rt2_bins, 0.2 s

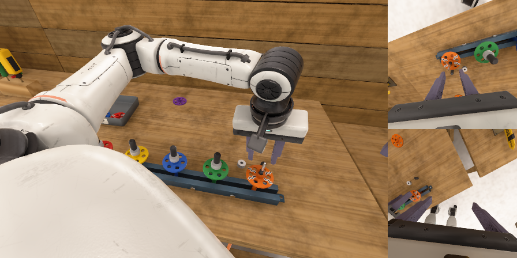R 503 -70 293, 0 0 -100, 0 -100 0, 128. L 454 171 152, 29 0 -96, -47 87 -14, 44. Base. Head 49 42. Camera 125 63 515, 49 56 -67, 75 -66 0

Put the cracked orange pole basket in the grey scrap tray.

0 128 128 128 128 128 128 0 122 118 119 151 116 68 167 128 128 128 128 128
